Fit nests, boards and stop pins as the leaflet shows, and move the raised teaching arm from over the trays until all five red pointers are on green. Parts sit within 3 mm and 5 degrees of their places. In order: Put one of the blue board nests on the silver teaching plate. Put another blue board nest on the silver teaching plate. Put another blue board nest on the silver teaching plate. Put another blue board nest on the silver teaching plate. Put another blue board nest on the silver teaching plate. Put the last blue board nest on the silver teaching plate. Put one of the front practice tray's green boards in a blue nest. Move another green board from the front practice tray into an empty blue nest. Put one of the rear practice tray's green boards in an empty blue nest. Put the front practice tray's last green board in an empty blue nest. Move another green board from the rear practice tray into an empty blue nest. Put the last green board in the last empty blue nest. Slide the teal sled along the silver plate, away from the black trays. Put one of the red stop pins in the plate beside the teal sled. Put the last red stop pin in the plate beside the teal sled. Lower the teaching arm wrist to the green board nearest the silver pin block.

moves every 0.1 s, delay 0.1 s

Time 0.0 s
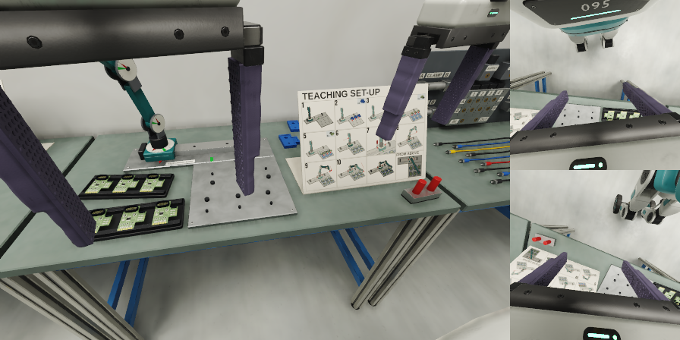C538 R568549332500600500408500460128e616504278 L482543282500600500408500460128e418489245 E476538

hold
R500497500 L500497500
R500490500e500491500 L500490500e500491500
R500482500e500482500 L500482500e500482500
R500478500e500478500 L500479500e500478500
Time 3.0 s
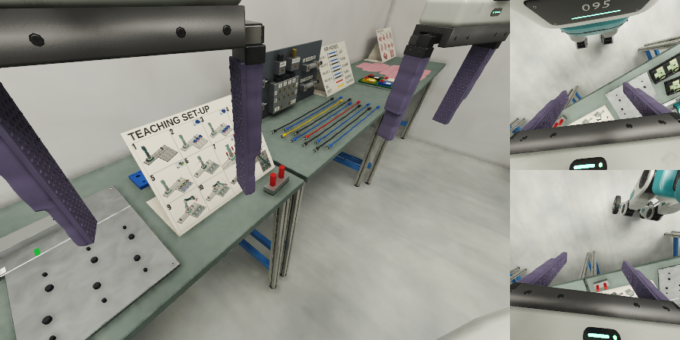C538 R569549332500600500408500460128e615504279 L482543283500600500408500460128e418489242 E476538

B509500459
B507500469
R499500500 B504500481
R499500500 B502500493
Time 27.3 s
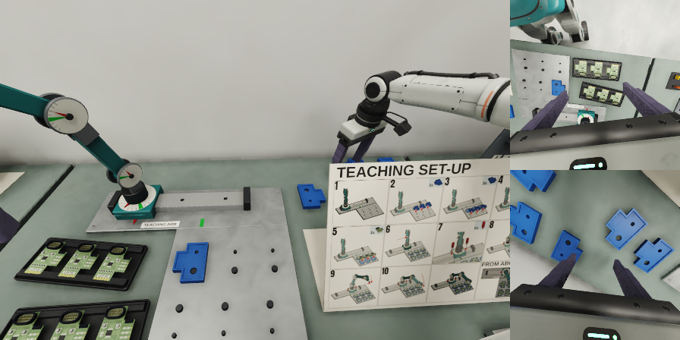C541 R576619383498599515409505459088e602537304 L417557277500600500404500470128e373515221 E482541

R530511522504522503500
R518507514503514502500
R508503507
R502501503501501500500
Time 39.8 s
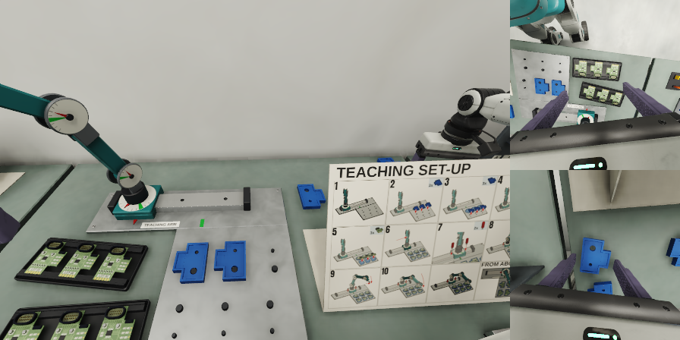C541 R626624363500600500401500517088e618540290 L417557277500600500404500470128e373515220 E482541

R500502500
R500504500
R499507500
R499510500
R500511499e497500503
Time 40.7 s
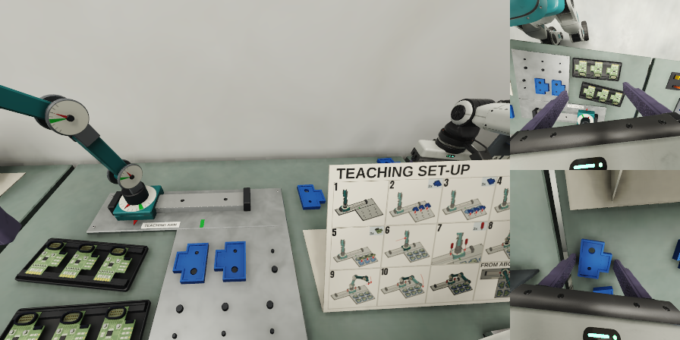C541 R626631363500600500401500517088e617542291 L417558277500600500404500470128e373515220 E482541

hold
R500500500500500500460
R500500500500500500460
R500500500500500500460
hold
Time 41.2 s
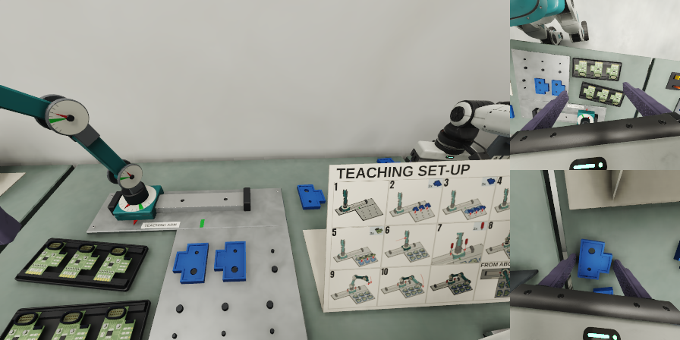C541 R626631363500600501401500517078e617542291 L417558277500600500404500470128e373515220 E482541

R500500500500500500460
R500500500500500500490
R500500500500500500490
R500500500500500500490
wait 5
R500496500
R500492500
R497487499
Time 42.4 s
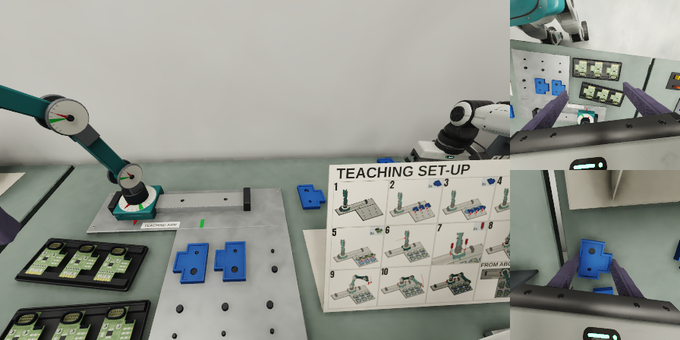C541 R626631363500600501401500517071e617542291 L417558277500600500404500470128e373515220 E482541

R492482499
R481479498500499500500
R468479497
R457480495499498500500
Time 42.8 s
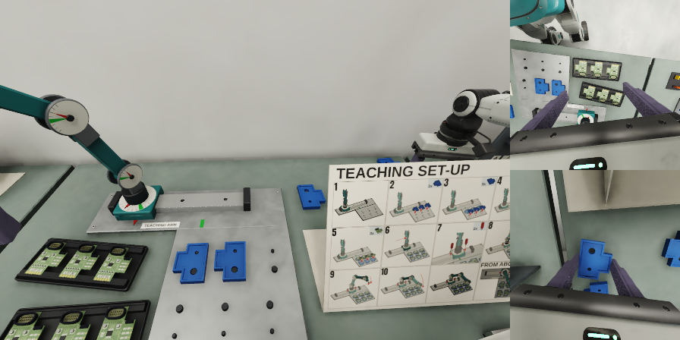C541 R622624362500600501401500517071e619539289 L417558277500600500404500470128e373515220 E482541

R449481494499498500500
R446483494499498500500e495489504
R446484494500498501500
R446485494500498501500
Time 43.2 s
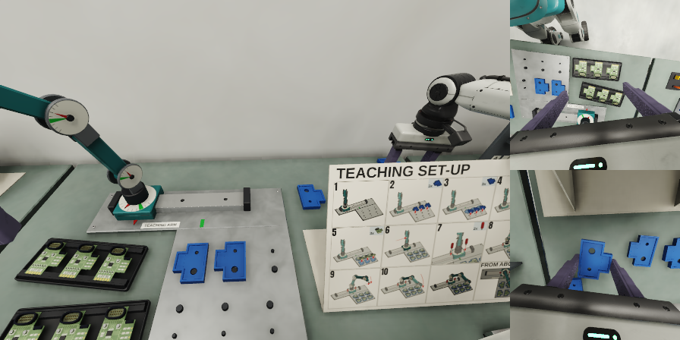C541 R601615360501600500401501514071e619535288 L417558277500600500404500470128e373515221 E482541

R446486493499497501500
R447486492
R446486492500498500500e483489515
R446487490500498500500e481486515
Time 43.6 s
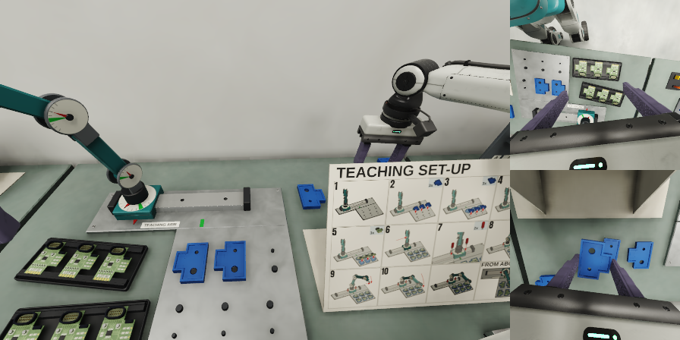C541 R574608357501600500401501510071e613531295 L417557277500600500404500470128e373515220 E482541

R446488489500498501500e480489515
R447490488500497501500e478490515
R447491486e476489515
R447492484500498501500e474490515
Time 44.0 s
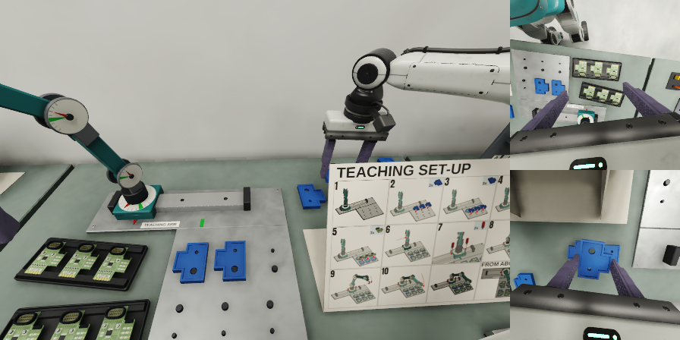C541 R553603353501600501400501507071e605526300 L417557277500600500404500470128e373515221 E482541

R447495483499498501500e472492515
R448501481499497500500e470494515
R450507478500497500500e470497514
R453513474e472500512
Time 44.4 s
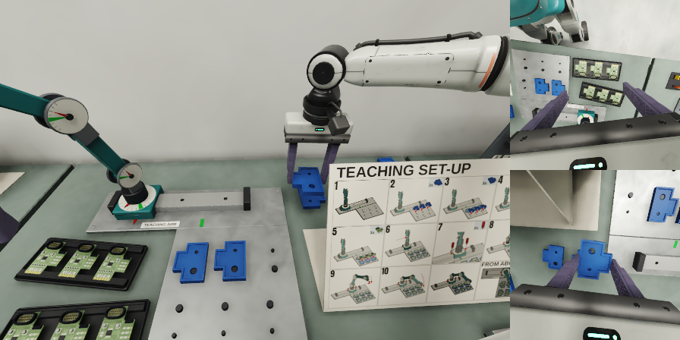C541 R530602346501600500400501504071e593523307 L417557277500600500404500470128e373515221 E482541

R458518470500498501500e474501510
R466522466500497501500
R476525461
R487526456500498501500
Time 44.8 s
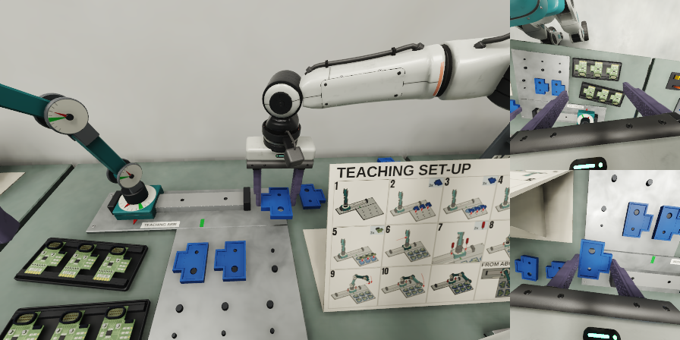C541 R512609333501600501400501500071e581523312 L417557277500600500404500470128e373515221 E482541

R496526455
R501523462499498501500e498504501
R503519471499498500500e498503501
R502513484
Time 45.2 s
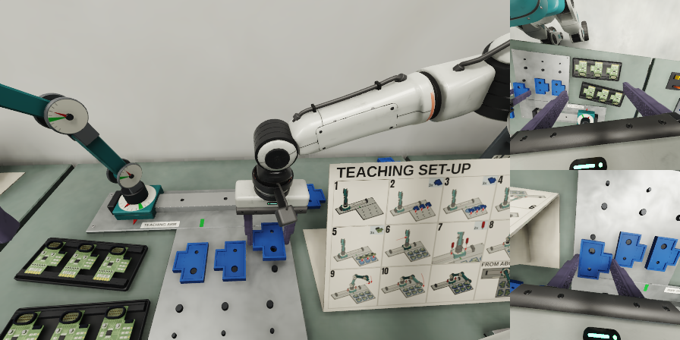C541 R508620314500600501400500498071e578526313 L417557277500600500404500470128e373515221 E482541

R502507494
R501503498
hold
hold
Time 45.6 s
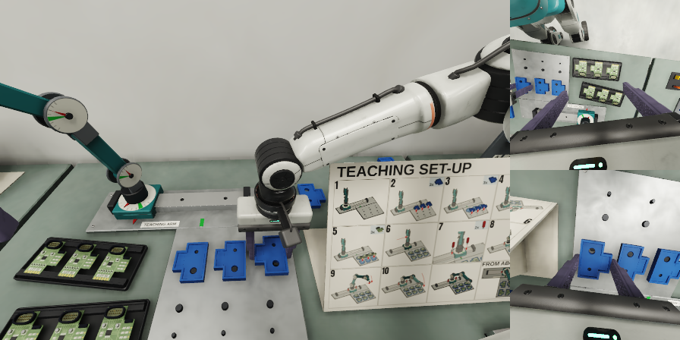C541 R509624310500600500400500497071e578527313 L417557277500600500404500470128e373515221 E482541

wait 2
R499500500
hold
R499501500
R500502500
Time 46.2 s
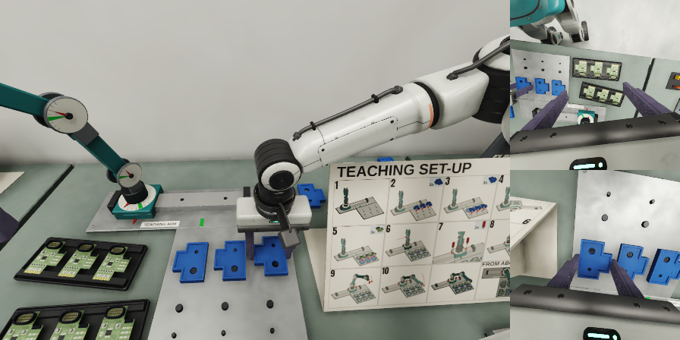C541 R509624310500600500400500497071e578527313 L417557277500600500404500470128e373515221 E482541

R500504500
R500505500
R500505499
R500505500
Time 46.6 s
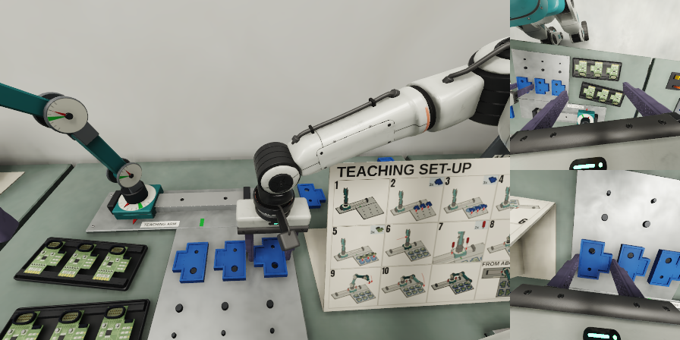C541 R509626310500600500400500497071e577528314 L417557277500600500404500470128e373515221 E482541

R500505500
R500503501
R500501501
hold
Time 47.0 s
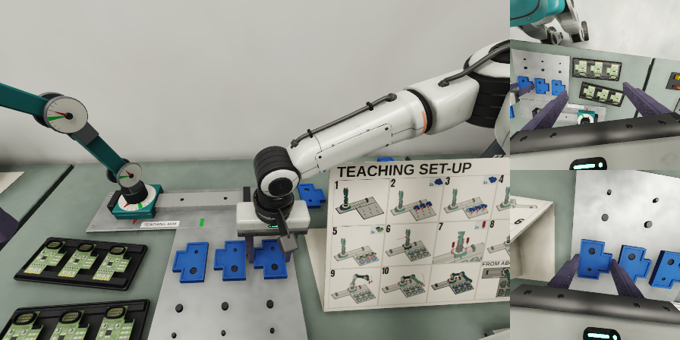C541 R509627310500600500400500497071e577529314 L417557277500600500404500470128e373515221 E482541

hold
R500501501500500500510
R500501501500500500507
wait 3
R500500499
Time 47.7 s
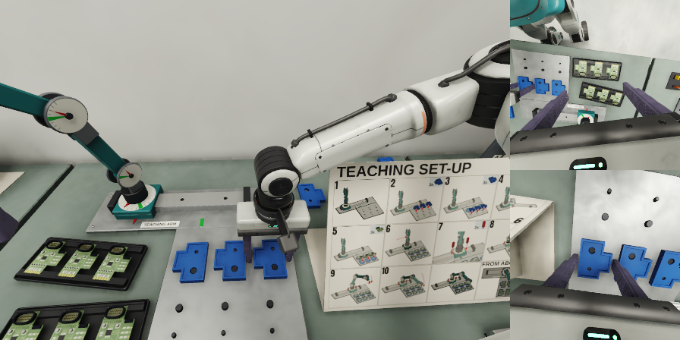C541 R509627310500600500400500497078e577529314 L417557277500600500404500470128e373515221 E482541

hold
hold
hold
R500495500e500494500 Le499495499
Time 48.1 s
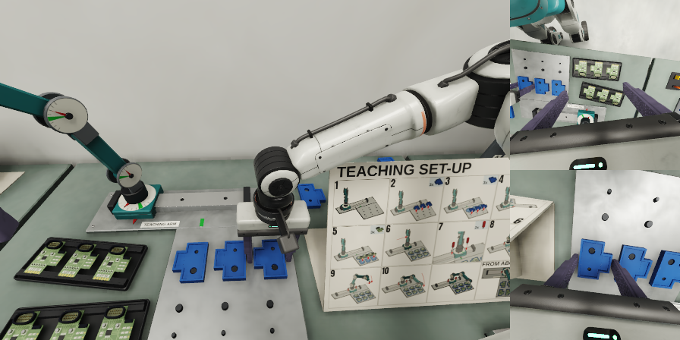C541 R509627310500600500400500497078e577529314 L417557277500600500404500470128e373515221 E482541

R500489500
R500483503
R499478507500500500510
R496477520
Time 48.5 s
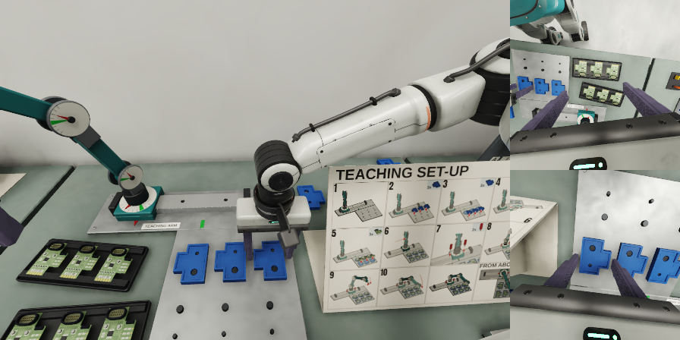C541 R509624311500600500400500497078e578528314 L417559277500600500404500470128e373515220 E482541

R496481534
R500486545e498498500
R505490551500499500500e500499500
R512492553
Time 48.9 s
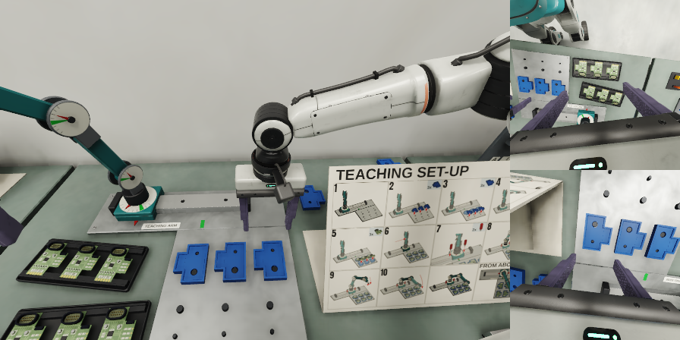C541 R508616327500600500400500497088e578526313 L417559277500600500404500470128e373515220 E482541

R519495552
R526501549
R531507544
R537513535e514509497
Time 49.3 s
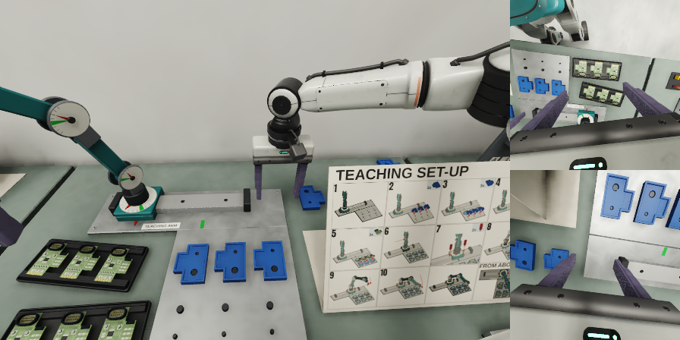C541 R518615349500600499400500496088e580528313 L417559277500600500404500470128e373515220 E482541

R543517527501499499500e518508495
R545520517e524509492
R544520511e525510491
R534515506e520508492
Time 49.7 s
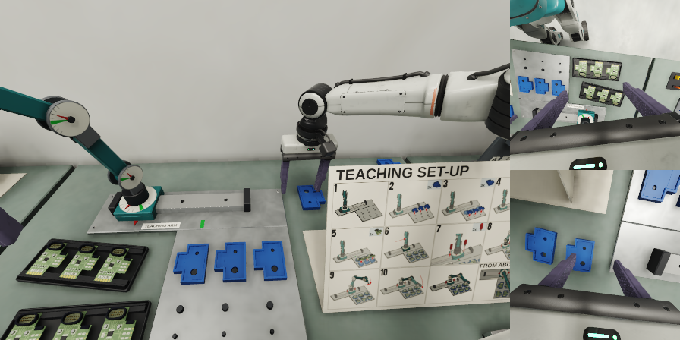C541 R539623359500600500400500495088e591534310 L417559277500600500404500470128e373515220 E482541

R522509503e512504495
R510504501e506501497
Re502501499
R500500500
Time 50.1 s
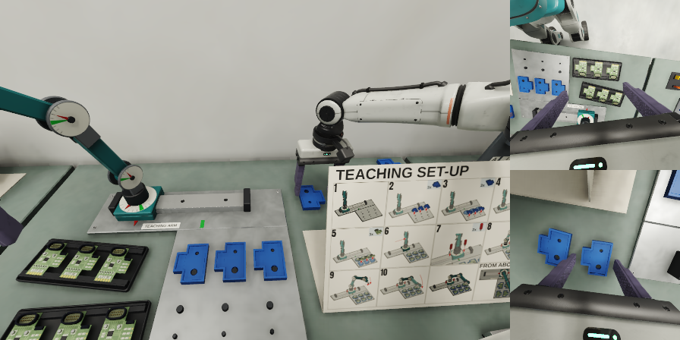C541 R545626360500600500400500495088e594535309 L417559277500600500404500470128e373515220 E482541

hold
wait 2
R500502500
R499504500
R499507499
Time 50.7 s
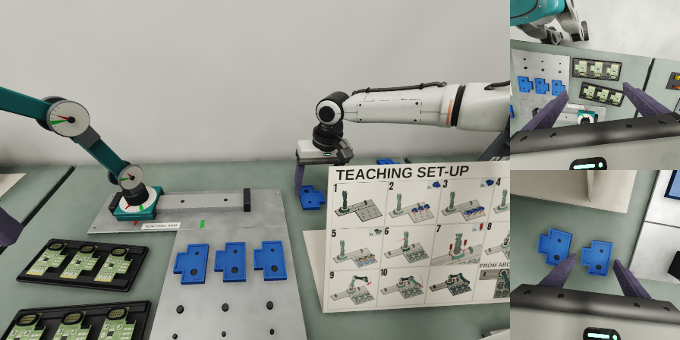C541 R545626360501600500400501495088e594535309 L417559277500600500404500470128e373515220 E482541

R499509499
R500510499
R500509500
R500507500
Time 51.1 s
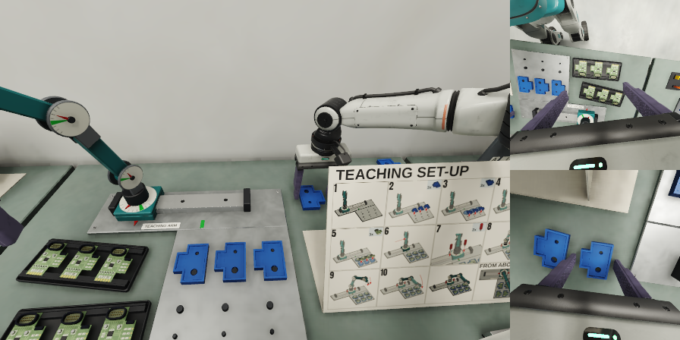C541 R544630360501600500400501495088e593537309 L417559277500600500404500470128e373515220 E482541

R500504500
R500502500
hold
hold
